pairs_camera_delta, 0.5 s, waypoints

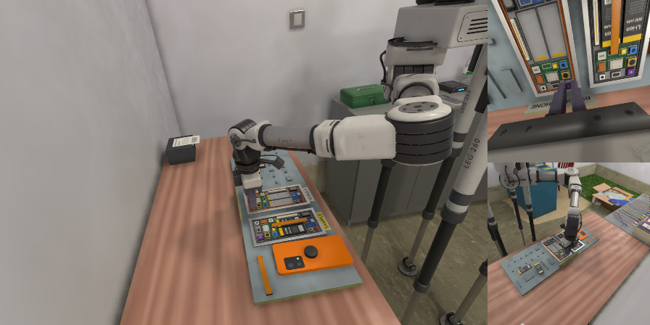R 26 118 755, 11 84 53, 16 51 -85, 11. Base. Camera 544, -11 -84 -53

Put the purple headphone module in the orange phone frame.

position x=-1 y=+7 z=+5 rotation rx=+0.1 ry=+1.2 rz=+0.9 grip=-3 | base forward=+0 left=+0 turn_left=+0.0
